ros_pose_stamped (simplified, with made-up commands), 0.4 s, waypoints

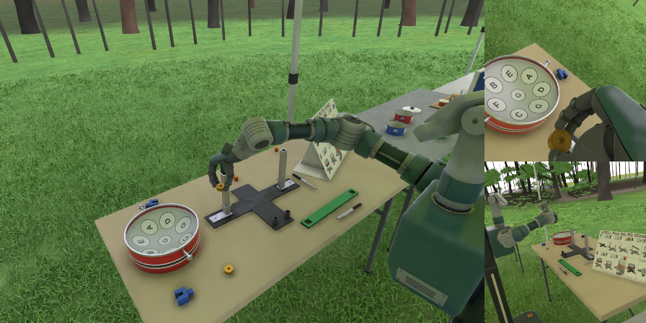R 591 226 285, -2 17 -99, 99 14 0, 23, tips 16 26 124, 24 64 125, 6 64 125, -10 43 56, -22 42 51. Base. Camera -6 676 822, 63 -58 -52, -68 -73 -1
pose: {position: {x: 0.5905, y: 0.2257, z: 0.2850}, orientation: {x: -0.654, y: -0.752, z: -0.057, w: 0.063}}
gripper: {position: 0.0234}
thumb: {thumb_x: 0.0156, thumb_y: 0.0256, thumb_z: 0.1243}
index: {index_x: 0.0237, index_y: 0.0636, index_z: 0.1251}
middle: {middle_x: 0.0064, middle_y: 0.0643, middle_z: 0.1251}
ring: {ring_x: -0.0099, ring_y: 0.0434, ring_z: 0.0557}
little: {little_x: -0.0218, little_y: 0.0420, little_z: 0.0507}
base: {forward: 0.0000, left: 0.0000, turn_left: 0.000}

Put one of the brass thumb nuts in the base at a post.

pose: {position: {x: 0.5908, y: 0.2261, z: 0.2851}, orientation: {x: -0.654, y: -0.752, z: -0.057, w: 0.063}}
gripper: {position: 0.0078}
thumb: {thumb_x: 0.0170, thumb_y: 0.0366, thumb_z: 0.1221}
index: {index_x: 0.0229, index_y: 0.0580, index_z: 0.1236}
middle: {middle_x: 0.0061, middle_y: 0.0589, middle_z: 0.1233}
ring: {ring_x: -0.0100, ring_y: 0.0436, ring_z: 0.0556}
little: {little_x: -0.0213, little_y: 0.0416, little_z: 0.0510}
base: {forward: 0.0756, left: 0.0360, turn_left: -0.231}
